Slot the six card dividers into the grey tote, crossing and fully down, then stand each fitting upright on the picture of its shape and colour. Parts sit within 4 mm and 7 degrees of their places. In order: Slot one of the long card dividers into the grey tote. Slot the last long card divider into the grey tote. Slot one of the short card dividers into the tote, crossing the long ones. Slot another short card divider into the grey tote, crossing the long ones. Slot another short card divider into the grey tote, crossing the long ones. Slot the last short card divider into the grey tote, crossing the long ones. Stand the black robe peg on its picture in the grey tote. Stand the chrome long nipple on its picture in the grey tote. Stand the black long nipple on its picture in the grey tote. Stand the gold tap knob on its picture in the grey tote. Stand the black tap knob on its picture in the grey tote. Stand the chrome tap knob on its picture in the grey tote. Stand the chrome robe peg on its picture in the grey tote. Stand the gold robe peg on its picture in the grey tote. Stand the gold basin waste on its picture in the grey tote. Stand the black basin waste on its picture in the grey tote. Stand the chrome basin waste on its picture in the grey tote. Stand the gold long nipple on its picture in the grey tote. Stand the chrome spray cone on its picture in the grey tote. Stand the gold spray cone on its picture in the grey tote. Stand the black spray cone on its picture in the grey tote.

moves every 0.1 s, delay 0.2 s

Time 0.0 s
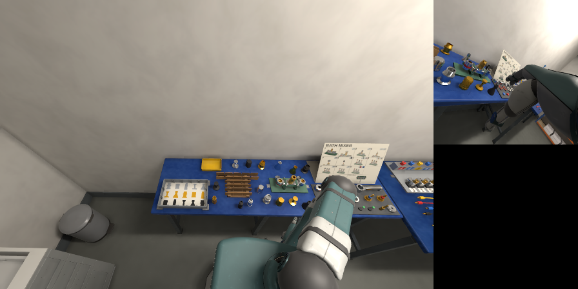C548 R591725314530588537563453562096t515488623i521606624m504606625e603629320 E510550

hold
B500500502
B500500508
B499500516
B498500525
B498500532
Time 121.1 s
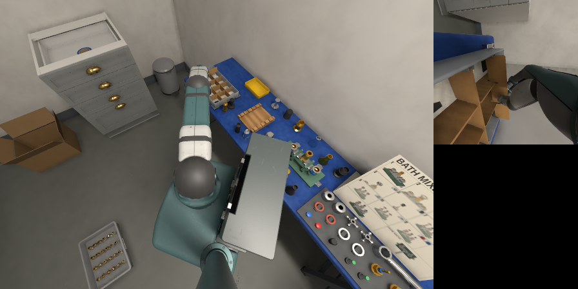C561 R484694500549569553431493572000t516541623i522555625m504555625e482611378 E429562

R500518499
R500515499
R500508500
hold
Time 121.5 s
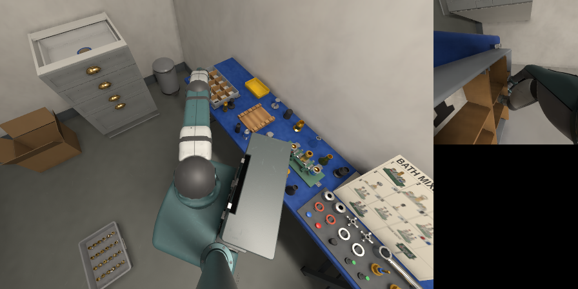C561 R484700500549569553431493572000t516541623i522555625m504555625e482616377 E429562

Rt500507498i499498501m500502500
Ri499494500
R500502499t498497500i500503500m500509500
Rt499494500i500509501m500510500
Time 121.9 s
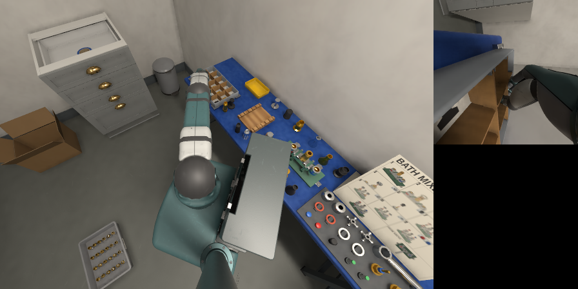C561 R484701500549569553431492572000t516542623i521556626m504556625e482619377 E429562

R500501500t499492499m500507500
Rt500496500i500509500m500502500
Rt501501500i501509500m500499500
Ri502509499
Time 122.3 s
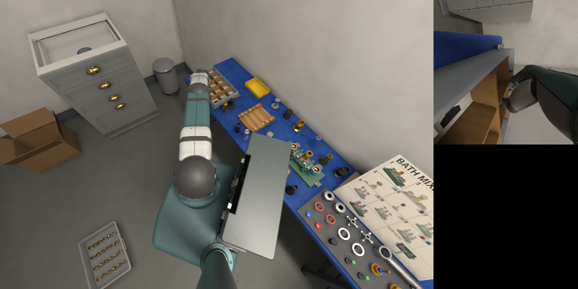C561 R484701500549569553431492572012t515537622i521562627m504565625e482619377 E429562

Rt501503500i503509499
Ri503508498
Ri502501498
Ri501495498
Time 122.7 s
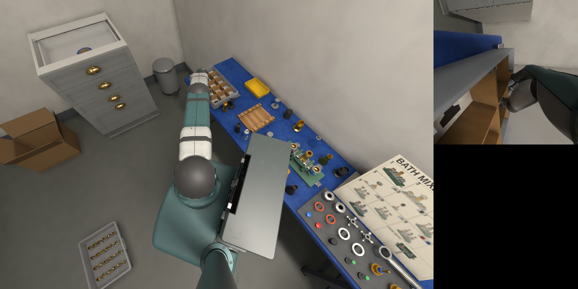C561 R484701500549569553432492572014t516538623i522570625m504564625e482619377 E429562

Ri501495499
hold
hold
R500494499
R499486499
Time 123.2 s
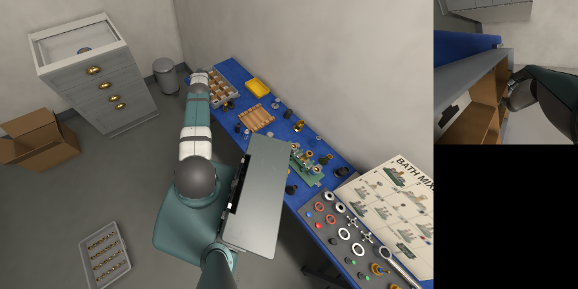C561 R484701500549569553432492573012t516538622i523566623m504564625e482619377 E429562

R499479499
R501478500t500499501
R501481500t500497501
R500487500t499497501m500501500
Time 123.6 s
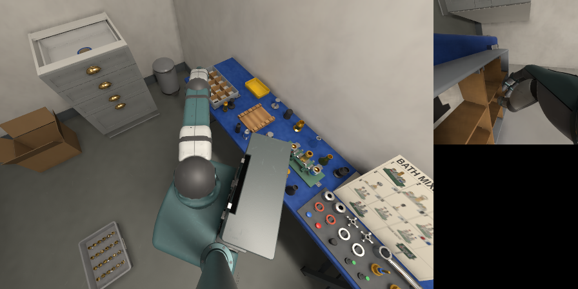C561 R484696500549569553431492572012t516538623i523566623m504564625e482613378 E429562

R500493500
Rt500498501
Rt500499501
hold
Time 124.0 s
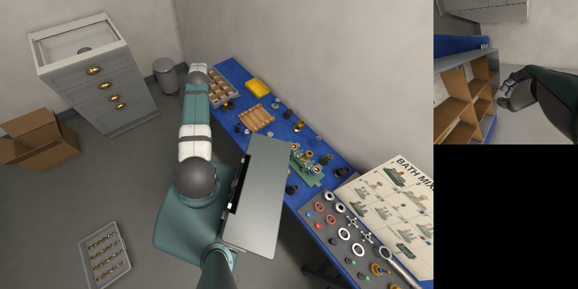C561 R484690500549569553431493572015t515536624i523566623m504565625e482607378 E429562

R501498499499500500500t500489500i498505502m500506500
R505492495498502502500t500485500i498509502m500510500
R511485489498505505500
R518485483497508508500
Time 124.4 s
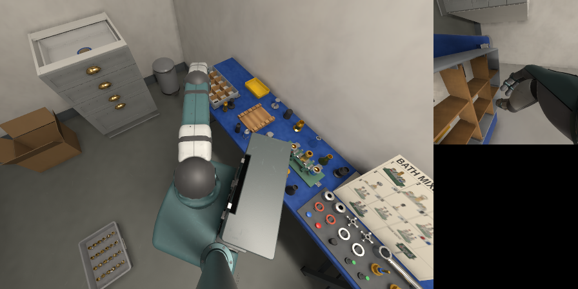C561 R484690499549570552432493573024t515529625i523569624m504568625e482606378 E429562

R523489478495510510500
R525493477494511511500
R526495476494512511500
R527497476495513511500
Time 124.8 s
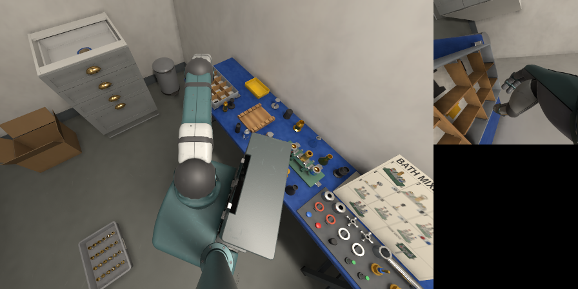C561 R492685491545578543442489581040t515520624i522575625m504575625e485593377 E429562

R527498476495513511500
R527499475495513511500
R527499475495513511500
R527499476495514510500
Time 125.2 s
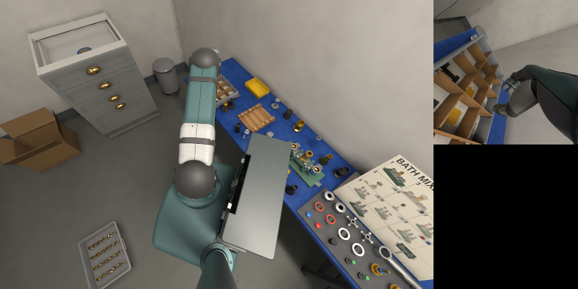C561 R501684482539587531458487590040t515520624i522575625m504575625e491583374 E429562

R527499476496514510500
R526499476496514510500
R526500475496514510500
R526500476496514510500
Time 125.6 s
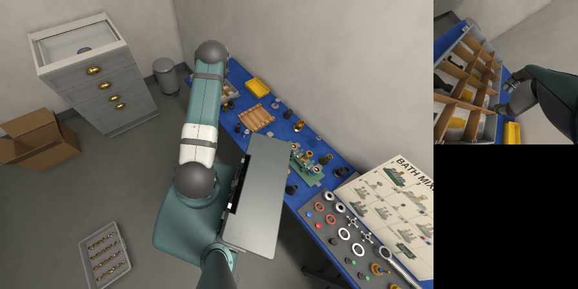C561 R513684469529594517481488597040t515520624i522575625m504575625e496576371 E429562

R526500477496514509500
R524500478497514509500
R523500479497513508500
R523500480497513508500
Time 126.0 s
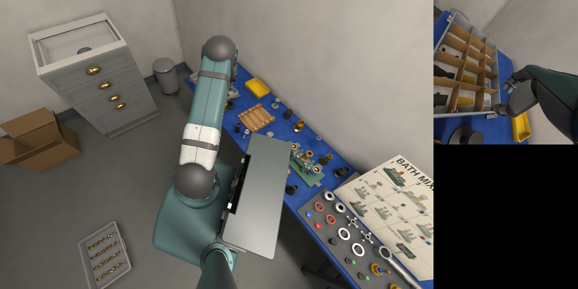C561 R522684459517598507503492600040t515520624i522575625m504575625e502571367 E429562

R521501481498512507500
R519501482498512507500
R518502483498511506500
R514503487499508505500
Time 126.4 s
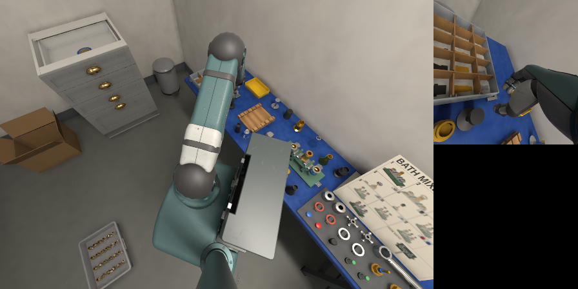C561 R530684451508600503520496598040t515520624i522575625m504575625e506567364 E429562

R510503491499506503500
R506502495
hold
hold
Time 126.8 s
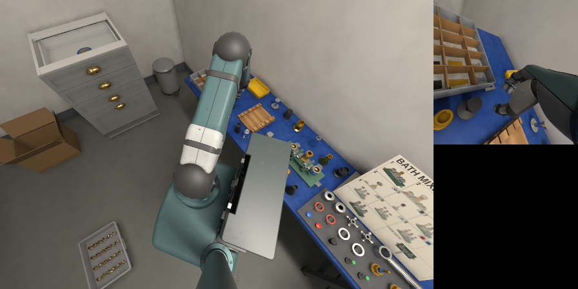C561 R536685445500600500534500594040t515520624i521575625m504575625e510566362 E429562

hold
R491500497500499500500
R482500493500498500500
R476500491500496500500
R476500491500496500500
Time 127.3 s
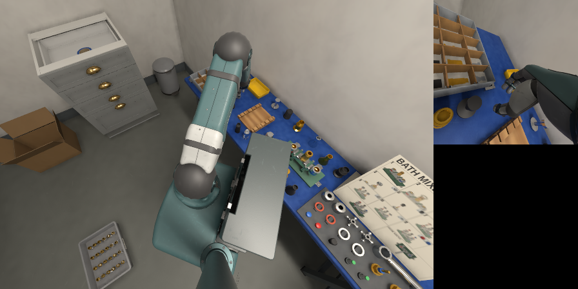C561 R535686445500600500533500594040t515520624i521575625m504575625e509566362 E429562

R480500492500497500500
R485500495500498500500
R492500497
hold
